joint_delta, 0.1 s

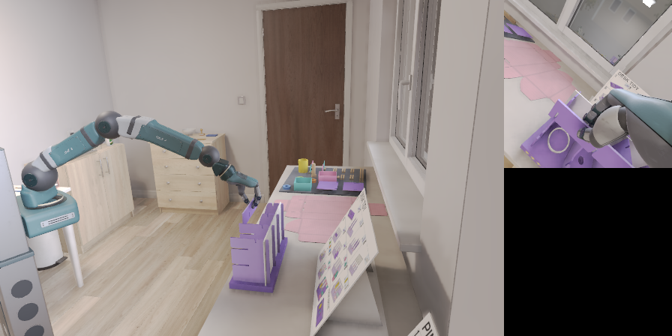R joints 50 53 63 19 7, 568 -576 189, 14 -5 -99, 56 -82 12, 0, tips 15 38 124, 21 53 125, 4 51 125. Torso joints 649. Base. Camera -290 -1409 669, 69 66 -28, 68 -73 -5

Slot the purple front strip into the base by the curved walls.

R501529512454500500t500514495i499492496m501493496 B500500500
